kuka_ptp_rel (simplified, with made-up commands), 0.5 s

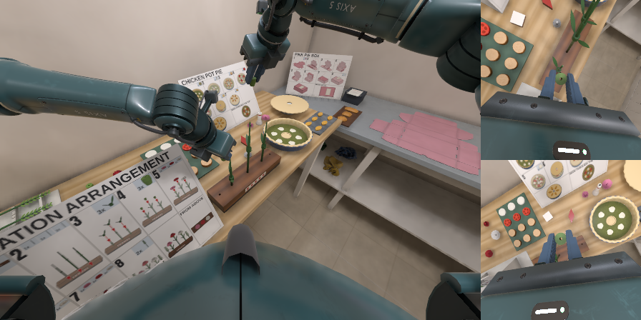R joints 113 17 -100 67 -79 68 20, 629 -37 354, 43 25 -87, 50 -87 0, 20. L joints 109 35 -105 124 -107 64 66, 432 48 225, 44 -25 -87, -50 -87 0, 21. Torso joints 454. Base. Head 0 46. Camera 110 0 533, 70 0 -72, 0 -100 0

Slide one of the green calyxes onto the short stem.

R: PTP_REL {A1 -0.05, A2 0.02, A3 0.01, A4 -0.07, A5 0.02, A6 -0.01, A7 -0.09}
R: GRIP(11.5)
L: PTP_REL {A1 -0.87, A2 -1.81, A3 0.10, A4 -2.85, A5 0.03, A6 -0.44, A7 -0.93}
L: GRIP(10.9)
